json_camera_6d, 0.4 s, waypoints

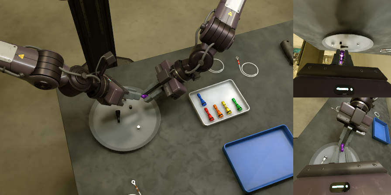R -37 -10 834, 69 15 71, 58 46 -67, 17. L 2 -5 867, -74 52 44, 32 83 -46, 15. Base. Camera 824, 1 -48 -88
{"right": {"position": [-0.037, -0.010, 0.834], "rotation": [0.426, -0.874, -0.235, 0.583, 0.463, -0.667], "gripper": 0.017}, "left": {"position": [0.002, -0.005, 0.867], "rotation": [0.599, 0.196, 0.776, 0.317, 0.832, -0.455], "gripper": 0.015}, "base": [0.000, 0.000, 0.000]}

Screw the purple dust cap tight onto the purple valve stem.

{"right": {"position": [-0.037, -0.010, 0.833], "rotation": [0.444, -0.857, -0.262, 0.566, 0.495, -0.659], "gripper": 0.000}, "left": {"position": [0.002, -0.005, 0.866], "rotation": [0.599, 0.196, 0.776, 0.317, 0.832, -0.455], "gripper": 0.000}, "base": [0.000, 0.000, 0.000]}
